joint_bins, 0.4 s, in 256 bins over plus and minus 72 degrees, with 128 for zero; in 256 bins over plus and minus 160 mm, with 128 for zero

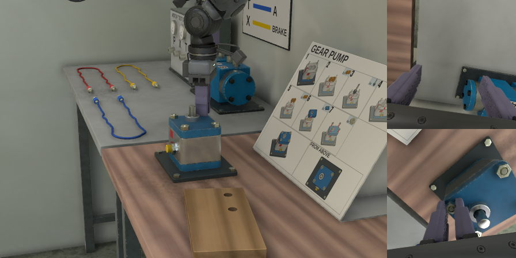R joints 41 7 -79 66 -68 -44 -16, 376 5 121, 0 0 -100, -48 -88 0, 16. L joints 8 0 6 90 -3 -98 -2, 479 282 215, 0 0 -100, 0 100 0, 94. Torso joints 745. Base. Camera -37 -1259 500, 28 91 -31, 96 -29 0

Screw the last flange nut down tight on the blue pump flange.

112 126 155 128 127 107 191 0 128 128 128 128 128 128 128 255 128 128 128 128
